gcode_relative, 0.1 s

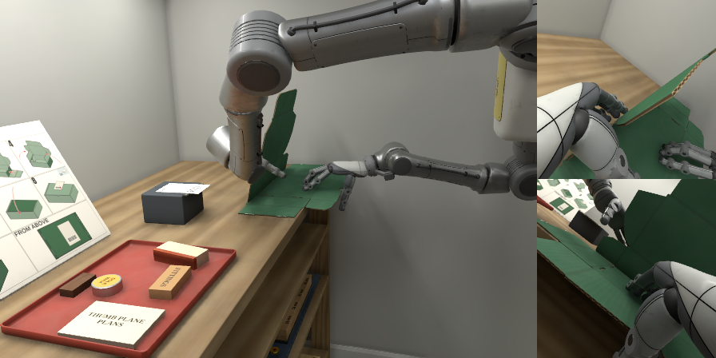R 560 -218 830, 50 19 -85, 79 31 53, 104, tips 9 -11 133, 26 114 134, 6 115 135, -11 113 131. L 671 -88 932, -45 -72 -53, -88 46 13, 104, tips 9 10 133, 25 -110 135, 7 -113 135, -11 -113 131. Base. Camera 126 950 1226, 45 -85 -26, -89 -46 -4

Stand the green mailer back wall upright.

T1 G91 G1 X0.0 Y0.0 Z0.0 A0.2 B-0.6 C0.0 S93.7
T2 G91 G1 X-1.1 Y0.3 Z-0.6 A0.4 B-0.8 C-0.6 S102.3
T2 M100 (index) 0.0 2.5 1.1
